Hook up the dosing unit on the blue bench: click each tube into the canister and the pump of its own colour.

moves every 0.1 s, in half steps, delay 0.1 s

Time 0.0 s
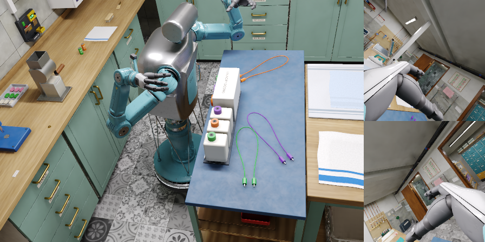C543 R457705526600507495497470405096t515488623i521606624m504606625e385779546 L543705651471495404406520527096t515512623i521394624m504394625e543782727

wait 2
L496500498500502500500
L489498496500508503500e500496503
L481498492501512504500e500492507
L476498491499516506500e500490507
L467496490500520507500e502490509
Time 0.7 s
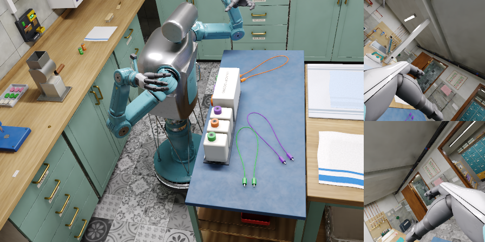C543 R457705526600507495497470405096t515488623i521606624m504606625e385779546 L541705650467495406407518532096t515512623i521394624m504394625e543781728

L462494489500526510500e500486510
L454492489500530513500e500484513
L453492491499532518500e501484514
L450490493498534521500e499482516
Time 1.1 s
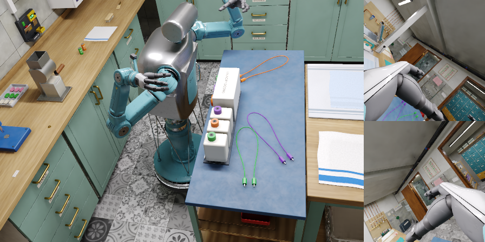C543 R457705526600507495497470405096t515488623i521606624m504606625e385779546 L532704648451492413413512548096t515512623i521394624m504394625e544778730

L448486497499538526500e499480516
L447480503499540531500e498476517
L452474506498542537500e497476520
L459470509500542543500e495474524
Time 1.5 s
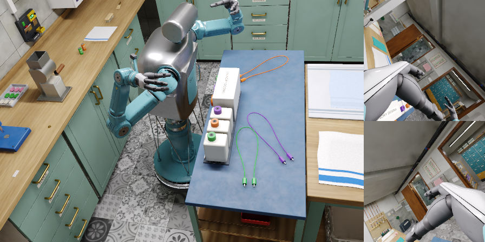C543 R457705526600507495497470405096t515488623i521606624m504606625e385779546 L520700648432480429428497570096t515512623i521394624m504394625e543774733

L468464514500540550500e494472525
L478456517499538556500e494472525
L492450519499538561500e493472523
L507446520498536567500e489472526
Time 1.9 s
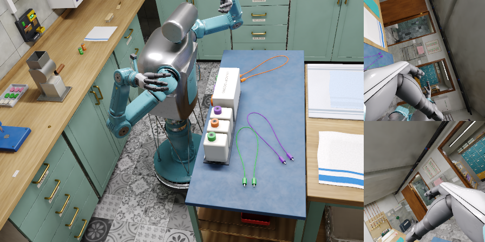C543 R457705526600507495497470405096t515488623i521606624m504606625e385779546 L513691651426454451457477587096t515512623i521394624m504394625e542768738

L527444519498532574500e488472527
L546444518499528578500e486472528
L566448515500524583500e485472526
L584456514499520588500e482474529
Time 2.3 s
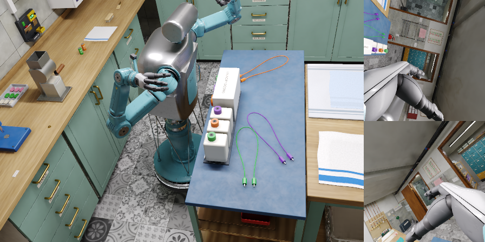C543 R457705526600507495497470405096t515488623i521606624m504606625e385779546 L519678656451419467495465593096t515512623i521394624m504394625e540762744

L601470514498514594500e480476530
L615486516498510594500e477476533
L623502517497508595500
L628520521496504598500
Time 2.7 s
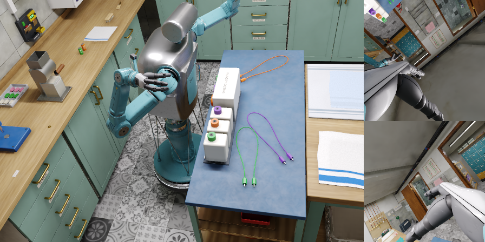C543 R457705526600507495497470405096t515488623i521606624m504606625e385779546 L542671659508405470528474592096t515512623i521394624m504394625e536756750

L628542523498502600500e473478531
L623562530498498600500e471482532
L614582534495496599500
L599594538494494598500
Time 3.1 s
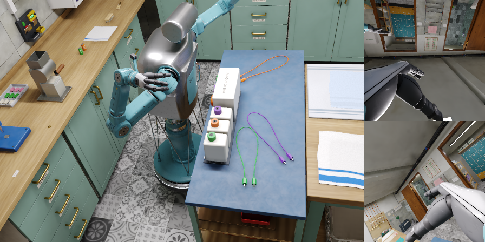C543 R457705526600507495497470405096t515488623i521606624m504606625e385779546 L572680664569433472539501592096t515512623i521394624m504394625e531752756

L580604540495494596500
L560612543496494594500
L538614544493494590500e471490525
L520612543494496588500e471492525
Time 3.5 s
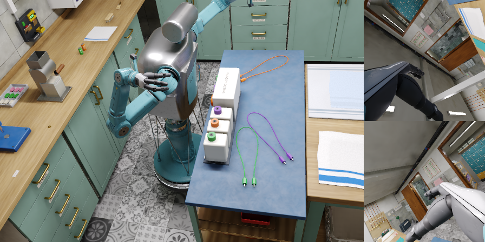C543 R457705526600507495497470405096t515488623i521606624m504606625e385779546 L591704673597493477524528593096t515512623i521394624m504394625e525750762

L503606540493496583500e474494522
L487600535492496579500e477496520
L474590532494498575500e479498516
L463578531493500570500e479500516
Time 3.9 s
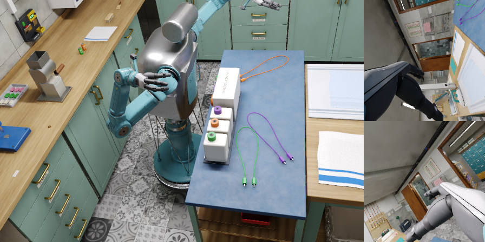C543 R457705526600507495497470405096t515488623i521606624m504606625e385779546 L592729681584549479499540592096t515512623i521394624m504394625e519749766

Re498498501 L458568527493502563500e478500514
L454556522493502558500e478500511
L454544519493502553500e484502509
L454534515493504548500e486504508
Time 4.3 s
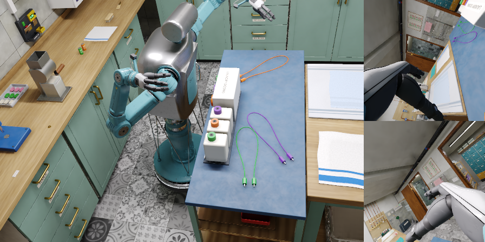C543 R457705526600507495497470405096t515488623i521606624m504606625e385779546 L582745687553581475481540590096t515512623i521394624m504394625e514749770

L455526514494504542500e486502505
L461520512494504535500
L469514509496504528500
L473510508497502522500
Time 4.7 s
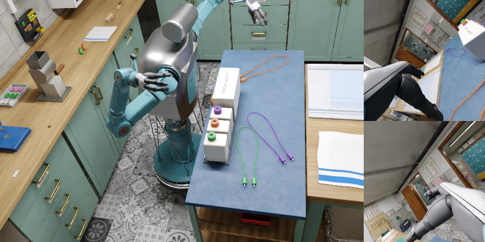C543 R457705526600507495497470405096t515488623i521606624m504606625e385779546 L571752690525592470471537588096t515512623i521394624m504394625e511750771

L479506506498502517500
L487504502498502511500
L496502501
hold
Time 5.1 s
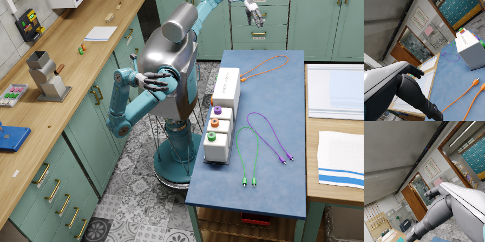C543 R457705526600507495497470405096t515488623i521606624m504606625e385779546 L566753691512594468468534588096t515512623i521394624m504394625e510750772

hold
R503500500
R513500500498496504500
R530502503491490512500e513492478
R551504504486484518500e523480465 L500500500
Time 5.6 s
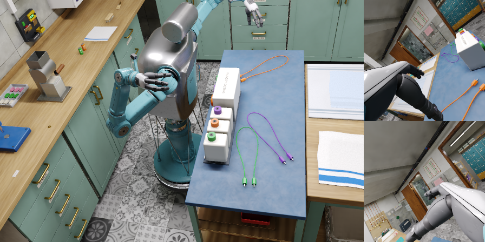C543 R458705526600508496498470405096t515488623i521606624m504606625e385778545 L566753691512594468468534588096t515512623i521394624m504394625e510751772

R572508508481478524500e535476451
R592512516473470531500e543468445
R608516526467464535500e556460438
R619522538462460539500e566450435
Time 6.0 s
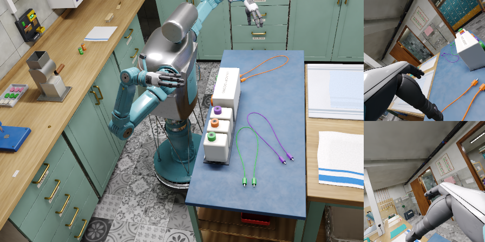C543 R472708529596525509520458411096t515488623i521606624m504606625e392773536 L566753691512594468468534588096t515512623i521394624m504394625e510751772

R626532547457456540500e579448435
R627542559452452539500e587448442
R623548570449448536500e595446450
R616554577448446534500
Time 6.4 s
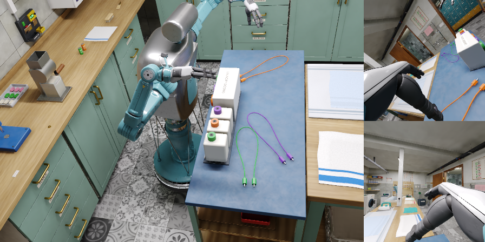C543 R498715539578557525559446440096t515488623i521606624m504606625e408762522 L566753691512594468468534588096t515512623i521394624m504394625e510750772

R606560580449448531500
R592564581451450527500
R576564580455452524500e593460490
R562560571462456519500e578464496
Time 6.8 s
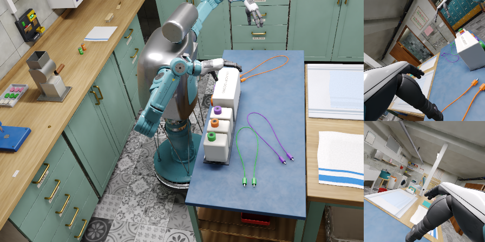C543 R520729556551583524586450489096t515488623i521606624m504606625e431751515 L566753691512594468468534588096t515512623i521394624m504394625e510751772

R546552561466462515500e566470501
R533544547473470511500e554476505
R524530535482478506500
R512516519490486503500
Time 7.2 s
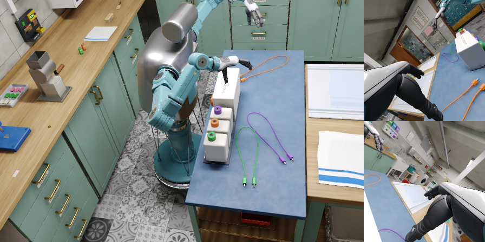C543 R530741569534593514589463525096t515488623i521606624m504606625e445744515 L566753691512594468468534588096t515512623i521394624m504394625e510750772

R503508508
hold
hold
hold
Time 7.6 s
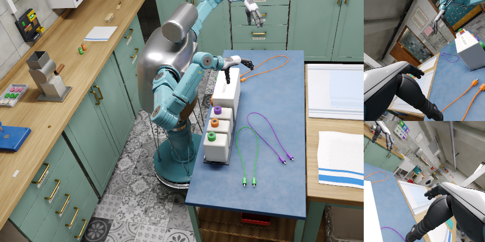C543 R531743571532594511588466533096t515488623i521606624m504606625e448743515 L566753691512594468468534588096t515512623i521394624m504394625e510750772

R500494500 L500494500
R497482500e512496499 L497482500e500490500
R496464501e517488500 L496466501e502480499
R496452501e521482502 L496452501499500498500e506476495
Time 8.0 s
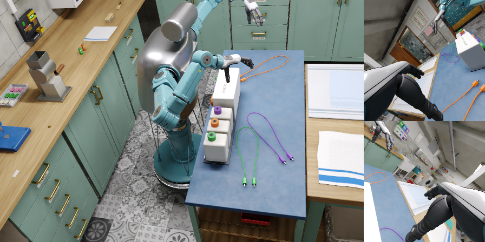C543 R531741571532594511588466533096t515488623i521606624m504606625e449743515 L566751691512594468468534588096t515512623i521394624m504394625e510750772

R498458501e520482503 L498458501e508482491
R502474499e511486502 L503472500e505486494
R502476499e508486501 L502476499e504484495
R499476498e504484502 L500476500e502482496
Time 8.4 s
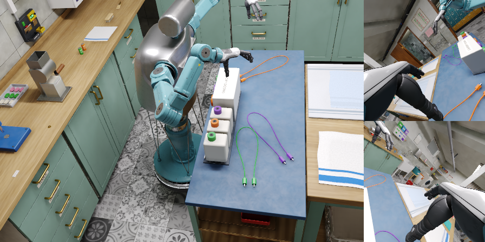C543 R531733571532594512588466532096t515488623i521606624m504606625e453740516 L566743692512594468468535588096t515512623i521394624m504394625e512745771

R498476501e504484502 L500476500e504484495
R501480502e505488504 L500480500e504490495
R503480500e507488502 L500480500e504490495
R502476499e505486504 L500476500e505484494
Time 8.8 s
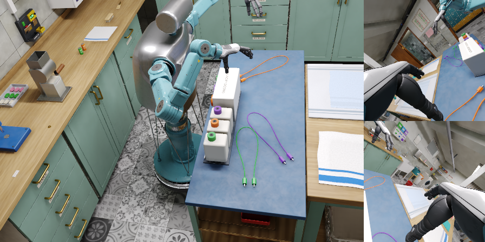C543 R531728571532594512588466532096t515488623i521606624m504606625e454736517 L566738692512594468468535588096t515512623i521394624m504394625e512742770

R500474500e505484504 L500474500e502482493
R502472499e508482507 L502472499e506480491
R502474499e505480506 L504474499e506482491
R504486499e511494504 L504486499501500502500e509498488
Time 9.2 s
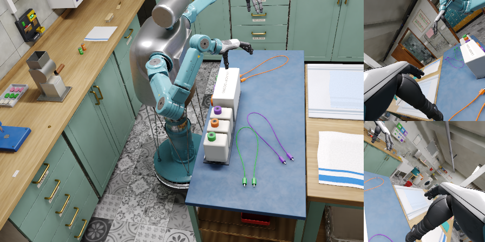C543 R531722571532594512588466532096t515488623i521606624m504606625e456733518 L566732691513594468468535588096t515512623i521394624m504394625e513739768

Re512506503 Le510510490
L502502499
L500500500500500500500
hold
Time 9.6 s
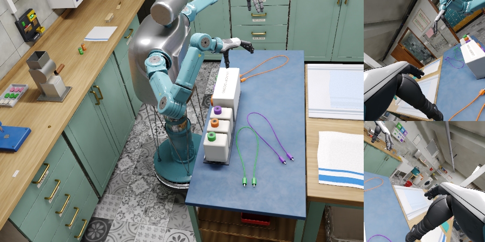C543 R531721571532594512588466532096t515488623i521606624m504606625e457733518 L566731691512594468468534588096t515512623i521394624m504394625e515739766

hold
R500500500 B497496500
B492487501
B485475502
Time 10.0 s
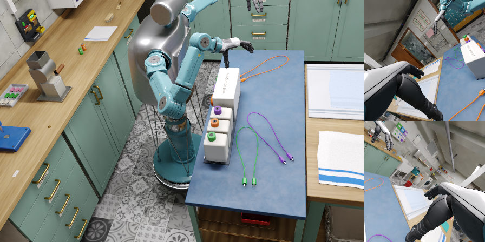C543 R531721571532594511588466533096t515488623i521606624m504606625e457733518 L566731691512594468468534588096t515512623i521394624m504394625e514739766

B477464502
B472456502
B469451503
B468449504
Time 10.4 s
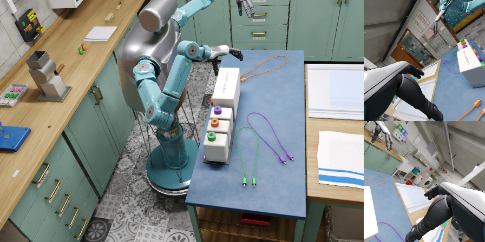C543 R516721557532594512588466533096t515488623i521606624m504606625e445732506 L550731678512594468467534588096t515512623i521394624m504394625e501739755

B469450503
B472454503
B476461502
B481471502
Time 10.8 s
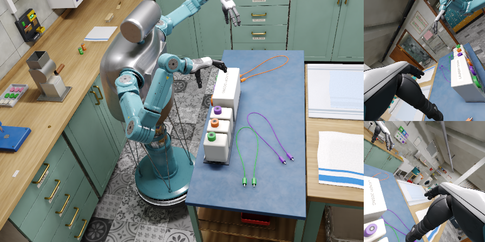C543 R499721541532594512588465534096t515488623i521606624m504606625e428732489 L531731661512594468467534588096t515512623i521394624m504394625e481739738

B488482501
B495493501
hold
hold
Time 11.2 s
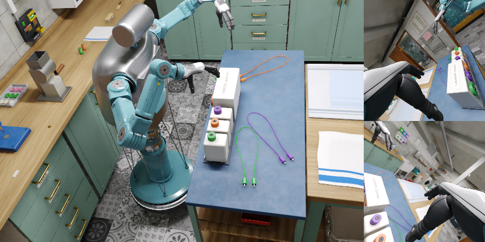C543 R493721535532594512587465534096t515488623i521606624m504606625e420733481 L525731656513594468466534588096t515512623i521394624m504394625e473739731

hold
hold
hold
hold
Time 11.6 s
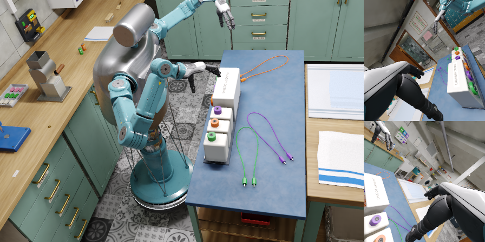C543 R493721536532594512587466534096t515488623i521606624m504606625e421733482 L526731657512594468466534588096t515512623i521394624m504394625e473739731

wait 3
Li499500500m500507500
Li497500500m500533494
Li495500500m501556473
Li495500500m502553456
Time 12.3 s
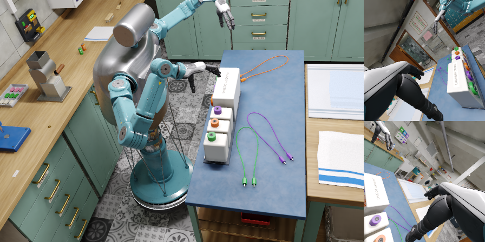C543 R493721536532594512587466534096t515488623i521606624m504606625e421733482 L526731657512594468466534588096t515512623i520394624m504404625e473739731

Lm502531459
hold
Lm500503491
Lm500500494
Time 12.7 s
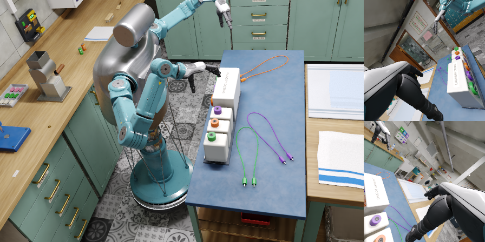C543 R493721536532594512587466534096t515488623i521606624m504606625e421732482 L526731657512594468466534588072t515512623i515395624m506456580e473739731

hold
Rm500499500
Ri498500500m500485500
Ri496500500m500453485
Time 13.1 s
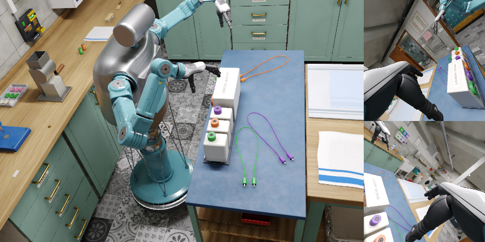C543 R493721536532594512587466534096t515488623i521606624m504606625e421732482 L526731657512594468466534588072t515512623i515395624m506456574e473739731

Ri495500500m501444465
Ri496500500m502456453
Rm502480462
hold
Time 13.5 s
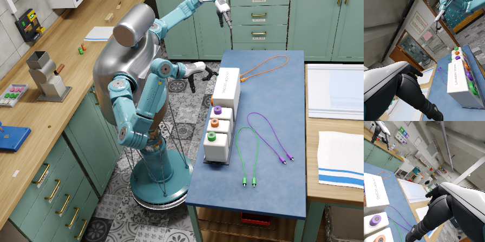C543 R493721536532594512587466534073t515488623i516605624m505547587e421732482 L526731657512594468466534588072t515512623i515395624m506456574e473739731

hold
hold
hold
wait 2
Rt500505501i500490501 L504512499500500503500t500495502i500510502
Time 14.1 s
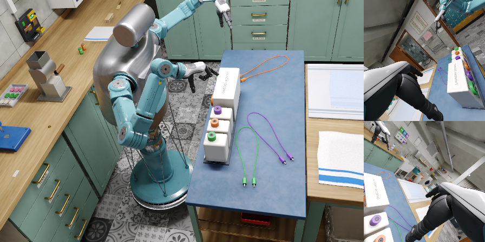C543 R493721536532594512587466534072t515488623i516605624m506544575e421732482 L526731657512594468466534588072t515512623i515395624m506456574e473739731

Rt500510501i500485501 L509528498502500506500t500490502i500516501
Rt500512501i500484497 L518552497502500509500t500489501i500516497
Rt500512499i500487489 L525572496501498512500t500488500i500512492
Rt500511494i500487483 L528580497502498513500t500491496i500511484
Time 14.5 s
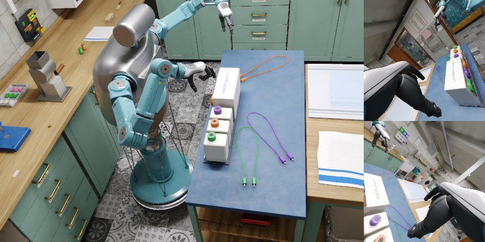C543 R493721536532594512587466534053t515498624i516588623m506544575e421732482 L528739656508595469465532588053t515502625i515412623m506456574e473741731

Rt500512487i501489486 L526582495502498513500t500490491i501511486
Rt500512484i501490492 L526582495502498513500t500487483i501510490
Rt500510487i501490498 L526582495502498513500t500490485i501510496
Rt501512493i500495500 L526580495502500513500t501489490i501506499
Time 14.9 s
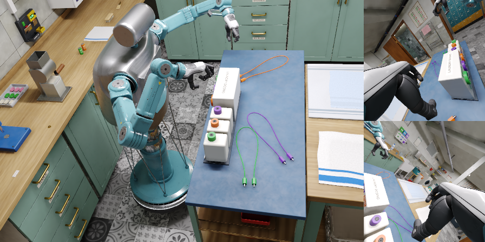C543 R493721536532594512587466534030t516514611i517574608m506544575e421732482 L534756656499596471460526588032t516487613i516425608m506456574e474746729

Rt501510497i500495500 L525580493502500513500t501490496i501505500
Rt501505499i500497500 L526580495503498510500t501490499i500504501e512522483
L525582496503498510500t500496499i501507498m500500499e512522483
L525582496502498513500t500503500i500502500m501500500e515528476
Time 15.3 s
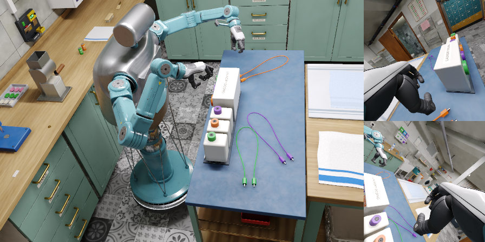C543 R493721536532594512587466534017t517524606i517568608m506544575e421732482 L539773655490596472458521588017t517476607i517432608m506456574e477752726

Rt500502500 L525582496502498513500t500501500e517528472
Rt500503500 L524580495504498512500t501498500m500500501
L522582496504498512500
Rt500501499i500497499m500500499 L520584497502500513500t500494498i501506498m500500499
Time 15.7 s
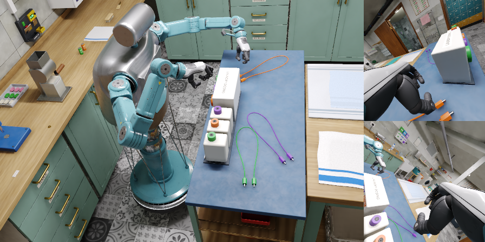C543 R493721536532594512587466534015t517525606i517567608m506544575e420732482 L543791654481595474455515588016t517476607i517433608m506456574e480757720

Rt500501500i500499500m500500499 L520580497501500512500t500498500i500499500m499500500
Ri500501500m500500499 L515570496501498512500i500499500m500500501
Ri500501500m500500501 L510556497504498512500t500501501m500500501
Ri500501500m500500501 L506538498504498509500
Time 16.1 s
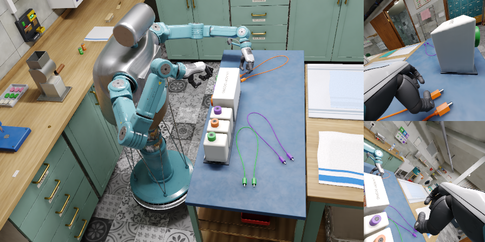C543 R493721536532594512587466534013t517527606i517567608m506543574e420732482 L547807653472593475453510588013t517473606i518434607m506456574e484764712

L504522499502500506500
L501512502
hold
hold
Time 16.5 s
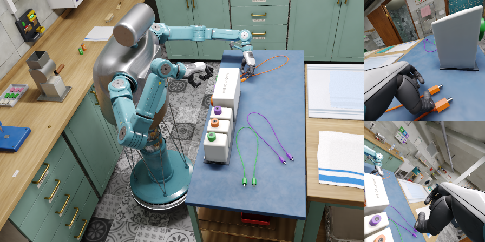C543 R493721536532594512587466534013t517527606i517567608m506543574e420732482 L547811653468592476453507588013t517473607i517433607m506456575e486765708

hold
L495506496492500496500
L488512494486500491500
L484516492483500490500
L487516492484500492500
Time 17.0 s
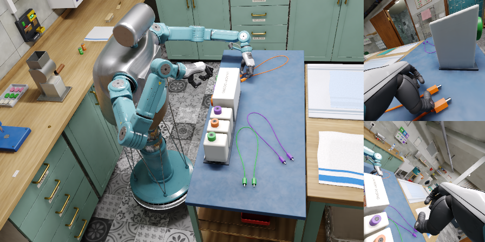C543 R493721536532594512587466534013t517527606i517567608m506543574e420732482 L546813652471591471453513587013t517473607i517433607m506456575e484767709

L494518492
L500518493
L502522489505496504500
L504524485510492507500
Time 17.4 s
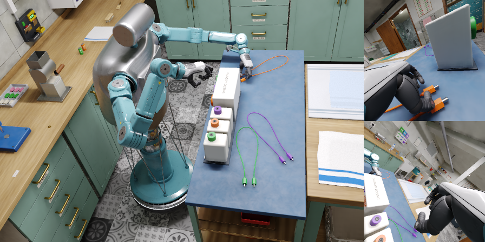C543 R493721536532594512587466534013t517527606i517567608m506543574e420732482 L545814651475590465454520586014t518474607i517433607m506456575e482770710

L507524482514490509500t498500500
L508526481516488511500t497500500
L505528484516488511500
L503530490513490510500
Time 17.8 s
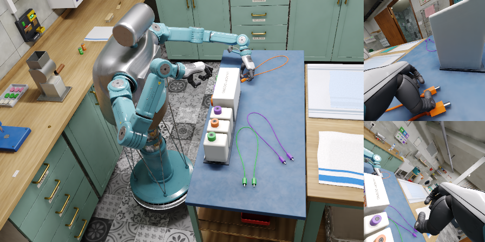C543 R493721536532594512587466534013t517527606i517567608m506543574e420732482 L547816648471592473447508584014t519474606i517433607m506456575e484768708

L500524500508494507500t497501500
hold
hold
hold
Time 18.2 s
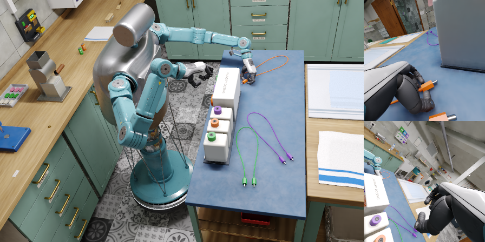C543 R493721536532594512587466534013t517527606i517567608m506543574e420732482 L547819647468592478443499582013t517473606i517433607m506456575e486768706

Lt500498501i500502501
Lt501496501i500505501
Li500505500
L500502500t501496500i501505500
Li501506500e502494506
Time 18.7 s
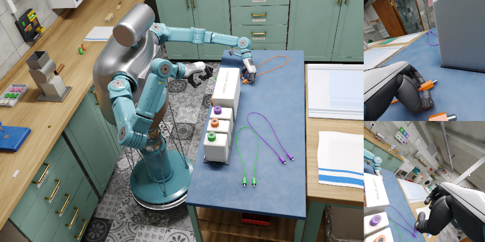C543 R493721536532594512587466534013t517527606i517567608m506543574e420732482 L547819647468592478443500582009t517470607i518437608m506456575e486768706

Lt500502499i500501499
Lt500493496i501508495m500500498
Lt501484492i503515490m500500497
Lt502480490i504517489m500500497
